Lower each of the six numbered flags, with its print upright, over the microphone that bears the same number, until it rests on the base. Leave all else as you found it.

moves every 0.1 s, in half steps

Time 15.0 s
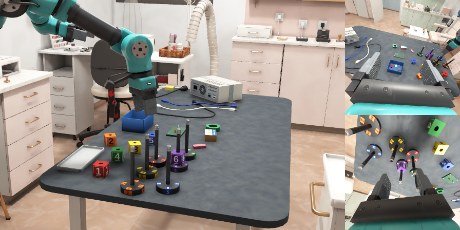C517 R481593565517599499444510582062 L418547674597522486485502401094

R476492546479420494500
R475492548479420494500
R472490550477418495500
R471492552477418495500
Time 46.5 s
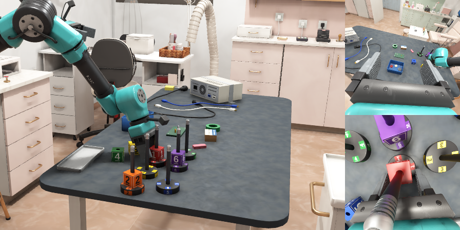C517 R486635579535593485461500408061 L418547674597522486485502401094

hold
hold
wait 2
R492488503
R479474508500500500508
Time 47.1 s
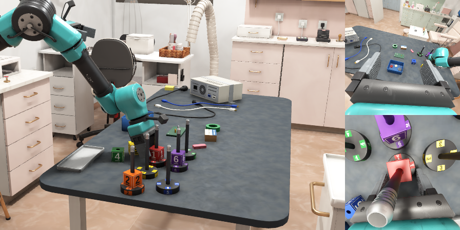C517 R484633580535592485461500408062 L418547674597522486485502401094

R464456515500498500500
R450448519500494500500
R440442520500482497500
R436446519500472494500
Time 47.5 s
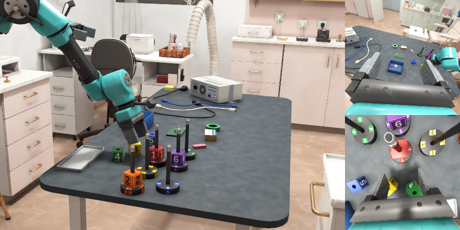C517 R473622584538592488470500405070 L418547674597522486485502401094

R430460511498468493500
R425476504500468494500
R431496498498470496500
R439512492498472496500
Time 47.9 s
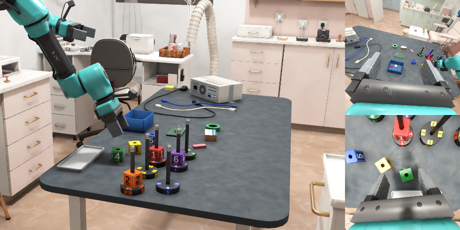C517 R458618584544590496493499400070 L418547674597522486485502401094

R450526492500478497500
R460534493501484499500
R476536494501490499500
R491532495
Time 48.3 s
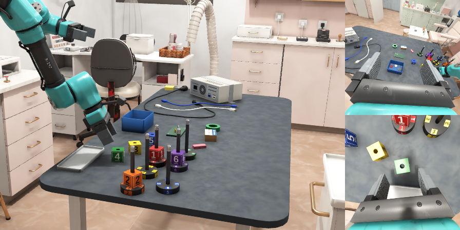C517 R450624583545589501503499400070 L418547674597522486485502401094

R499520499
hold
hold
hold
R503516500500498500500
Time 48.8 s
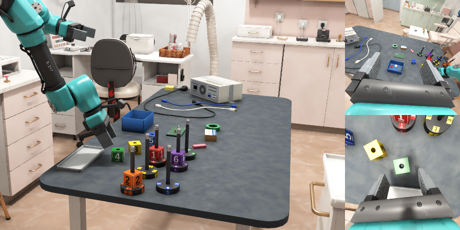C517 R450626583545589501503500400070 L418547674597522486485502401094

R506534500
R508548500
R511550500500500500486
R511542500
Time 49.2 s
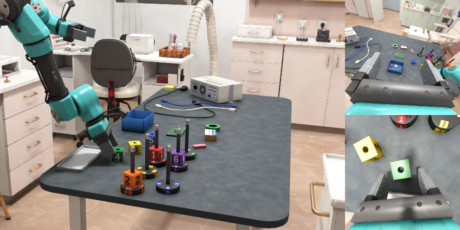C517 R452635583545589501504500400069 L418547674597522486485502401094

R508528500
R506514500
hold
hold
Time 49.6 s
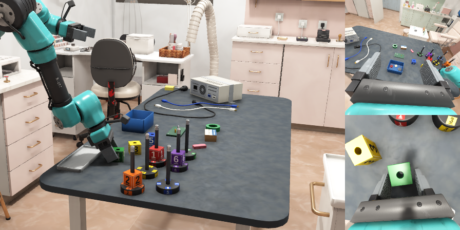C517 R453639583545589501504500400056 L418547674597522486485502401094

R500500500500500500460
R500500500500500500460
R500500500500500500460
R499500501500500500460
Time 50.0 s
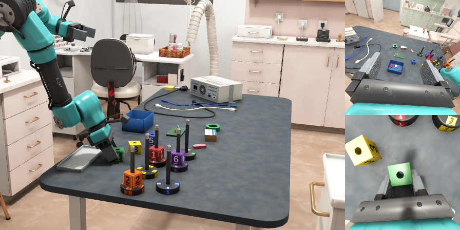C517 R453639583545589501504500400040 L418547674597522486485502401094

R500500500500500500490
R500500500500500500490
R499500499500500500490
hold
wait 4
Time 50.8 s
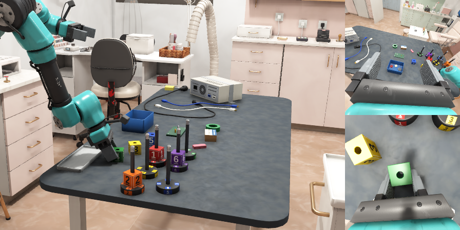C517 R453639583545589501504500400040 L418547674597522486485502401094

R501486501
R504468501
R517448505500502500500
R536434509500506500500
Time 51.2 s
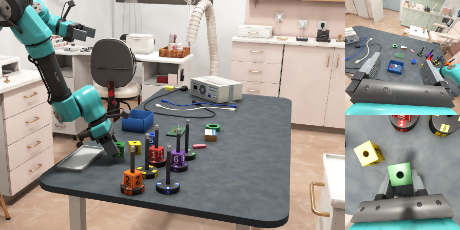C517 R455633583545589501503500400040 L418547674597522486485502401094

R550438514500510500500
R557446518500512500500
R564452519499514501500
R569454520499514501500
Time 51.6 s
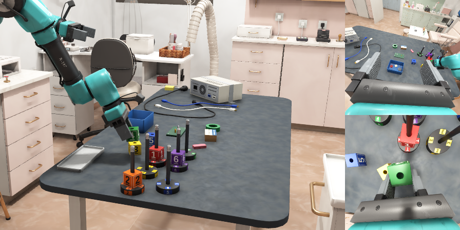C517 R467620587545589498495500400040 L418547674597522486485502401094

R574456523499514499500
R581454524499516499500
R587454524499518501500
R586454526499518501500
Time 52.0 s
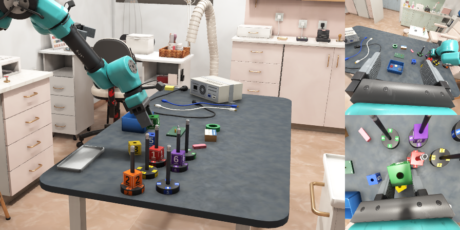C517 R485610592544589493483500401040 L418547674597522486485502401094

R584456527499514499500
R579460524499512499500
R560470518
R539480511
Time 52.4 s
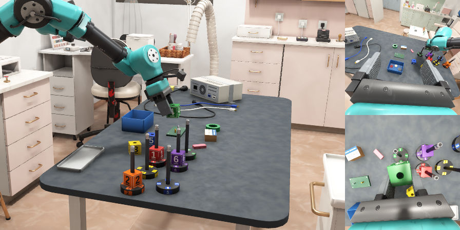C517 R501602597543589489475500403040 L418547674597522486485502401094

R520490505
hold
hold
hold
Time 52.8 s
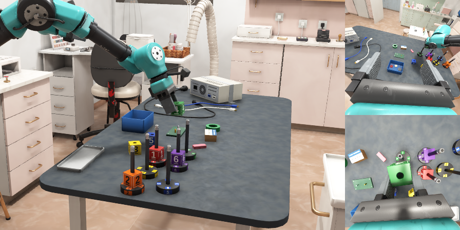C517 R503601598544589488475500403040 L418547674597522486485502401094

R522502494502502507500
R543506489503502514500
R542512490505500515500
R531510493505498510500
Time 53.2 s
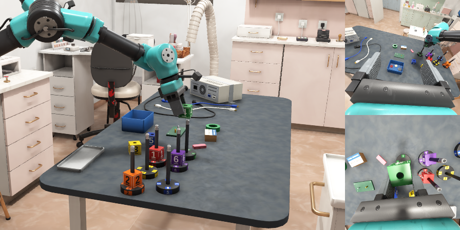C517 R511602596536593491475500403040 L418547674597522486485502401094

R517510497502500504500
R506510500
R501512501
R500514500
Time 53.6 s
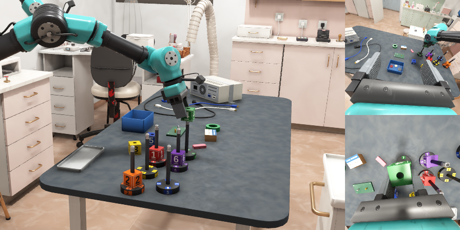C517 R512605595535593491474500403040 L418547674597522486485502401094

hold
hold
hold
R500510500
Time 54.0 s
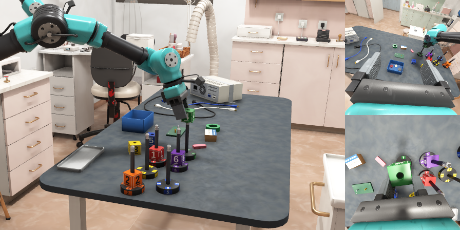C517 R512606595535593491474500403040 L418547674597522486485502401094

R500524500
R500542500
R500556500
R500568500
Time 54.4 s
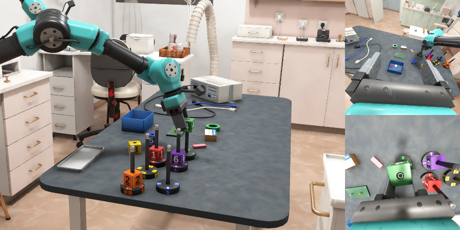C517 R512616595535593491474500403040 L418547674597522486485502401094

R500572500
R500570500
R500560500
R500546500
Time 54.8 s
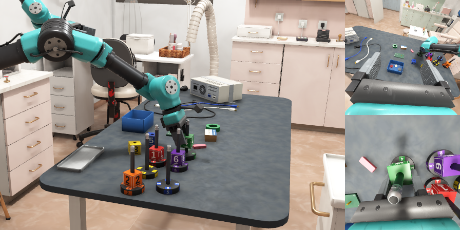C517 R512630595535593491474500403040 L418547674597522486485502401094

R500534500
R500522500
R500514500
R500506500
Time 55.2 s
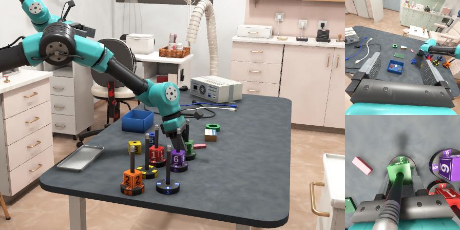C517 R512634595535593491474500403040 L418547674597522486485502401094

hold
hold
R500502500500500500522
hold
hold
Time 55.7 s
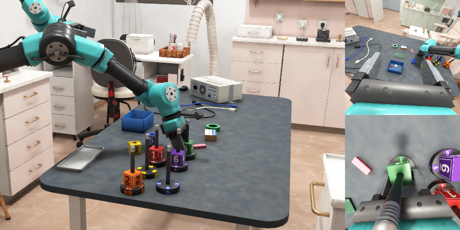C517 R512635595535593491474500403052 L418547674597522486485502401094

hold
hold
hold
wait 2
R492490503
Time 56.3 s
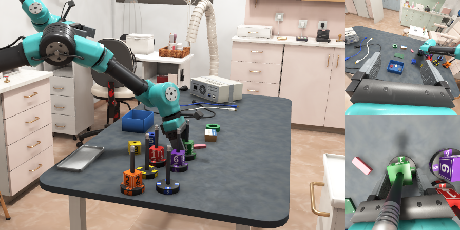C517 R512635595535593491474500403062 L418547674597522486485502401094

R479476505500500500508
R462458508500498500500
R448450512500496500500
R437446512500486500500
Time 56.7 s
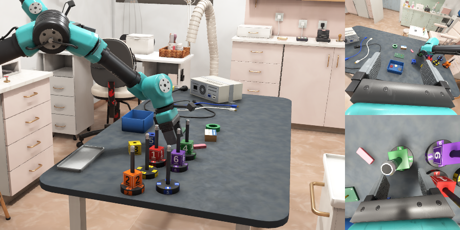C517 R505627597535593491476500403070 L418547674597522486485502401094

R425448512501476499500
R417458510500470497500
R411472504500468497500
R409490500500466497500
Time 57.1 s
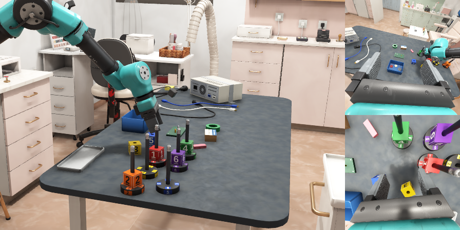C517 R487617599538592499497500400070 L418547674596522486485502401094

R411506496500466497500
R416518496501470499500
R425522495501474499500
R442528498501482499500
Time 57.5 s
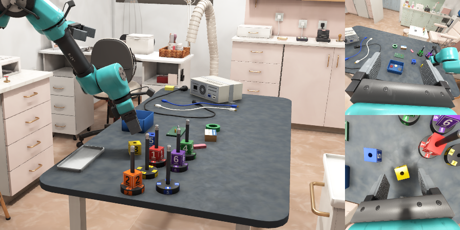C517 R469619599540592507519500402070 L418547674597522486485502401094

R459530497501488499500
R476532499
R490526499
R499516501
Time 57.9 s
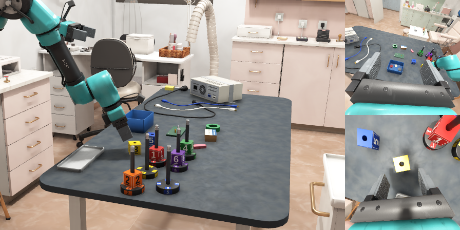C517 R462625598540591510524500403070 L418547674597522486485502401094

hold
hold
hold
hold
R504516498500498500500
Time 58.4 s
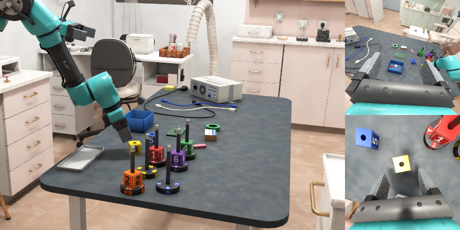C517 R463626598540591510524500403070 L418547674597522486485502401094

R507534498500496500500
R510546501500496500500
R511550502500498500486
R513542501
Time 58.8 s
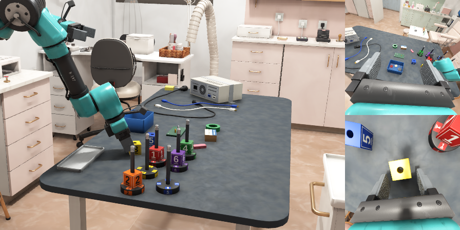C517 R465637598539592511526500404059 L418547674597522486485502401094

R507528501
R503514500
hold
hold
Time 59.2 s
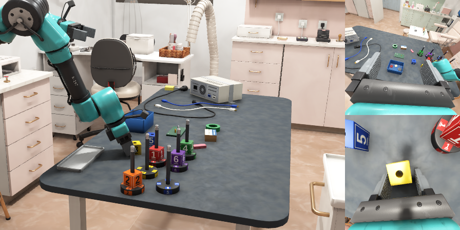C517 R465639599539591511526500404056 L418547674597522486485502401094

R500500500500500500460
R501500501500500500460
R501500501500500500460
R500500500500500500460
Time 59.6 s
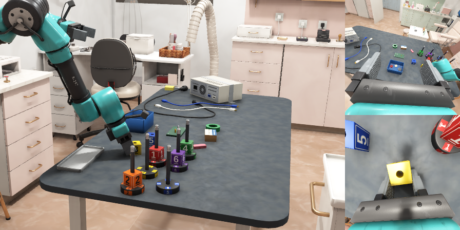C517 R466639599539591511526500404040 L418547674597522486485502401094

hold
hold
R500482500
R500462497500502500500
R502442480500510500500
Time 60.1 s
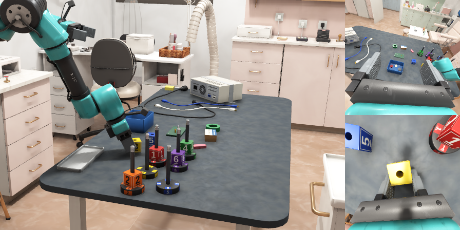C517 R466635598539591511526500403040 L418547674597522486485502401094

R504428463500522500500
R504430452499530501500
R504440443499536501500
R508444436499538501500
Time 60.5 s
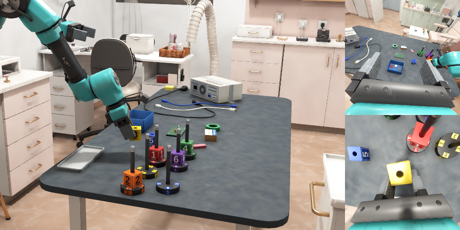C517 R467620588540591502505501400040 L418547674597522486485502401094

R508448433499538499500
R508450430499540499500
R508454430499538501500
R509452429499536501500
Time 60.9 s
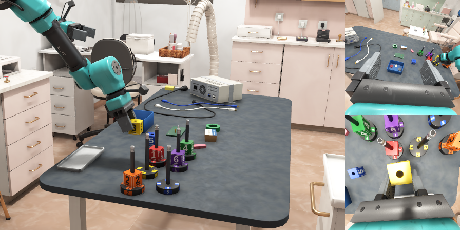C517 R469609573539591491476500403040 L418547674597522486485502401094

R509454432500532500500
R507462446500520500500
R506474462
R504486479497502500500
